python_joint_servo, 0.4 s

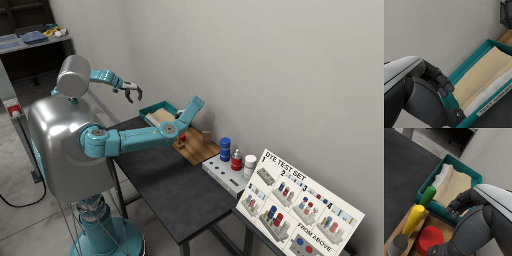R joints 82 13 -64 48 99 -80 -50, 580 -61 93, -19 2 -98, 14 99 0, 63, tips 15 8 124, 21 86 125, 4 85 125. L joints 86 66 -68 138 54 -81 65, 460 229 191, 14 -1 -99, -99 9 -14, 33, tips 15 -23 124, 21 -71 125, 4 -71 125. Torso joints 289. Base. Camera -149 -1219 1038, 47 67 -57, 80 -60 -4
right.servo_j([1.438, 0.232, -1.114, 0.830, 1.726, -1.403, -0.879])
right.gripper.move(0.063)
right.move_thumb(0.015, 0.008, 0.124)
right.move_index(0.021, 0.086, 0.125)
right.move_middle(0.004, 0.085, 0.125)
left.servo_j([1.495, 1.153, -1.188, 2.404, 0.937, -1.421, 1.136])
left.gripper.move(0.033)
left.move_thumb(0.015, -0.023, 0.124)
left.move_index(0.021, -0.071, 0.125)
left.move_middle(0.004, -0.071, 0.125)
torso.move(0.289)
base.move(0.000, 0.000, 0.000)

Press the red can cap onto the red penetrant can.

right.servo_j([1.383, 0.211, -1.161, 0.767, 1.744, -1.338, -0.966])
left.servo_j([1.494, 1.154, -1.189, 2.404, 0.937, -1.420, 1.136])
left.move_index(0.021, -0.070, 0.125)
